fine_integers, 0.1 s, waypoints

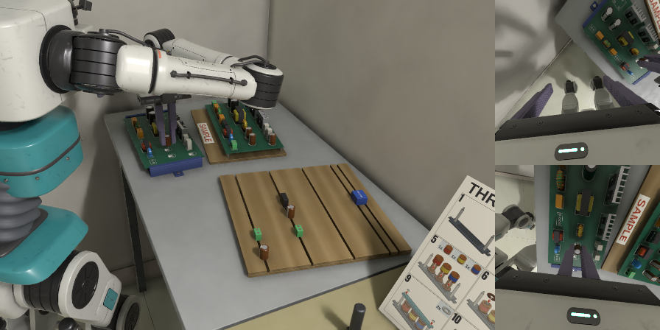R 355 -220 58, 0 0 -100, 60 -80 0, 16. L 345 22 176, 0 0 -100, 0 -100 0, 128. Base. Camera -607 -643 643, 82 17 -54, 23 -97 3
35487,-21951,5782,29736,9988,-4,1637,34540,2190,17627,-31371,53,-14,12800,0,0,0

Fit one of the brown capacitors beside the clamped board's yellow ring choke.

35383,-22055,4620,29781,9956,-26,0,34553,2194,17638,-31422,-10,-20,12800,0,0,9
